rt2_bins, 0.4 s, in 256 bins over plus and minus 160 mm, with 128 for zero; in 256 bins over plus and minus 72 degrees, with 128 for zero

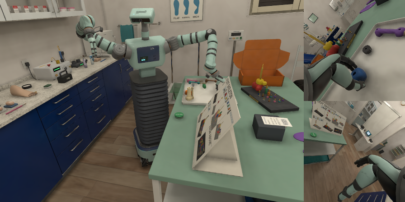R 392 -401 396, 0 0 -100, 100 0 0, 81, tips 13 -10 103, 18 89 104, 3 90 105. L 489 449 30, 1 0 -100, -63 -77 0, 41, tips 13 -12 105, 18 -65 105, 4 -66 105. Base. Camera 1611 -334 600, -88 19 -44, 25 97 -8

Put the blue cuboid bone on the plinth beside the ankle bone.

0 128 128 128 128 128 128 0 128 128 128 128 128 128 128 128 128 128 128 128 128 128 128 167 128 124 128 128 134 128 128 134 128 128 128 128
